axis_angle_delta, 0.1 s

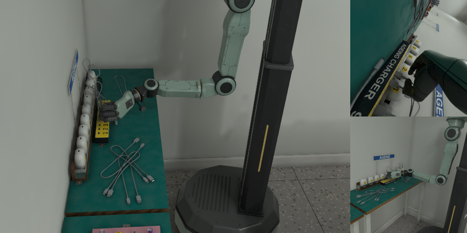R 628 257 81, 97 14 -21, -14 99 1, 5, tips 22 39 129, 24 74 130, 8 52 89, -14 48 80. Base. Camera 91 1732 1114, 11 -82 -56, -99 -16 4

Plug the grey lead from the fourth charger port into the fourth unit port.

position: -1.1 1.0 2.7; rotation: 0.62 0.65 0.43 2.3; gripper: 0.5; thumb: 0.0 0.0 0.0; index: 0.0 0.0 0.0; middle: 0.0 0.0 0.0; ring: 0.0 0.0 0.0
base: 0.0 0.0 0.0
